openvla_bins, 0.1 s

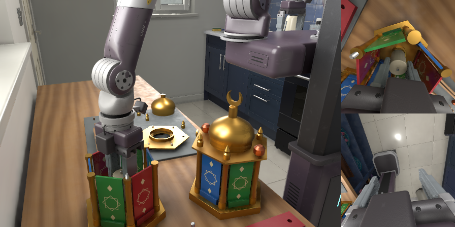R 506 -350 1178, 0 92 39, 92 -15 36, 94. L -106 136 607, 0 92 39, -79 -23 56, 38. Base. Camera 464, 0 -92 -39

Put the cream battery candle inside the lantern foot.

128 128 128 128 128 128 255 128 129 129 128 128 128 77 128 128 128
